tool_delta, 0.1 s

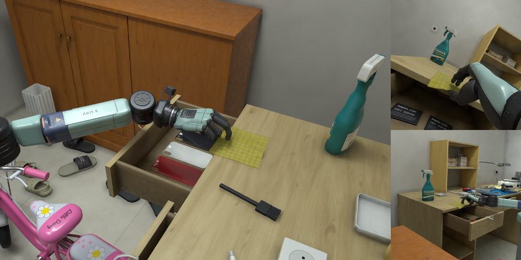R 112 578 727, 72 68 -8, 64 -71 -30, 19, tips 15 29 124, 24 64 125, 6 63 125, -10 40 66, -21 39 60. Camera 720, 4 61 79, 100 -6 0

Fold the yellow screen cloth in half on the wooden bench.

R500497498500500500493t500504500i500495500m500496500r500500500l500500501
